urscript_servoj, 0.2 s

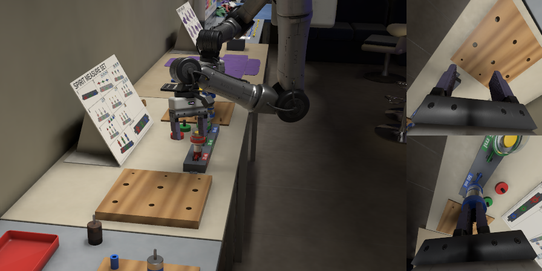R joints 37 39 -81 125 42 -92 132, 296 -125 181, 0 0 -100, 76 65 0, 11. L joints -8 -12 18 125 -23 -115 -87, 288 316 179, -11 18 -98, 84 54 0, 67. Torso joints 605. Base. Camera 57 1659 701, 13 -92 -36, -99 -15 2
servoj([0.6395, 0.6777, -1.4101, 2.1829, 0.7334, -1.6010, 2.2996]) # right
rq_move(225) # right
servoj([-0.1315, -0.2098, 0.3150, 2.1859, -0.4020, -2.0102, -1.5098]) # left
rq_move(73) # left
set_torso([0.605])
set_base([0.000, 0.000, 0.0000])

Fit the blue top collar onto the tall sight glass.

servoj([0.6300, 0.6715, -1.4193, 2.1609, 0.7115, -1.5921, 2.2940]) # right
rq_move(255) # right
